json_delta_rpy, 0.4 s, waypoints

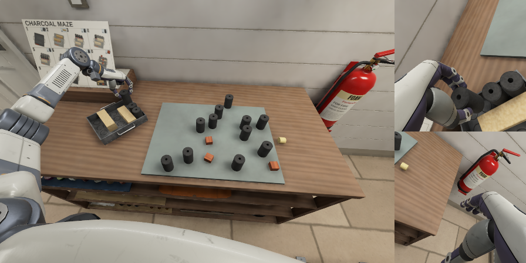R 360 -516 262, 0 0 -100, 100 0 0, 96, tips 15 -12 123, 21 106 124, 4 106 125, -13 107 122, -28 104 102. L 646 484 120, 1 0 -100, -81 58 -1, 33, tips 15 -21 124, 24 -69 126, 6 -70 126, -10 -43 56, -22 -42 51. Base. Head 12 52. Camera 124 15 600, 60 13 -79, 21 -98 0

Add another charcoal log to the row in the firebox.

{"right": {"position": {"x": -0.2, "y": -0.1, "z": 0.3}}, "left": {"position": {"x": -1.1, "y": -2.0, "z": -45.2}, "rotation": {"roll": 0.5, "pitch": 0.4, "yaw": 0.0}, "grip": 0.20, "thumb": {"thumb_x": 2.3, "thumb_y": -20.8, "thumb_z": -4.9}, "index": {"index_x": -0.8, "index_y": 10.6, "index_z": -2.4}, "middle": {"middle_x": -0.5, "middle_y": 10.4, "middle_z": -3.6}, "ring": {"ring_x": -0.3, "ring_y": 0.6, "ring_z": 0.2}, "little": {"little_x": 0.4, "little_y": 0.0, "little_z": 0.1}}, "base": {"forward": -0.1, "left": 0.6, "turn_left": 0.0}}
